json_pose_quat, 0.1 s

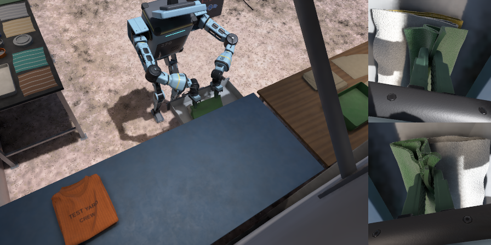R 567 -47 793, 24 -1 -97, -97 0 -24, 13. L 565 162 795, 24 0 -97, 97 0 24, 6. Base. Camera 1493 -809 2323, -45 33 -83, 51 86 6
{"right": {"position": [0.567, -0.047, 0.793], "rotation": [0.084, -0.700, 0.703, -0.088], "gripper": 0.013}, "left": {"position": [0.565, 0.162, 0.795], "rotation": [0.087, 0.703, 0.701, 0.087], "gripper": 0.006}, "base": [0.000, 0.000, 0.000]}

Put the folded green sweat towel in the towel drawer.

{"right": {"position": [0.541, -0.047, 0.769], "rotation": [0.055, -0.703, 0.707, -0.056], "gripper": 0.008}, "left": {"position": [0.540, 0.162, 0.770], "rotation": [0.054, 0.703, 0.707, 0.058], "gripper": 0.005}}
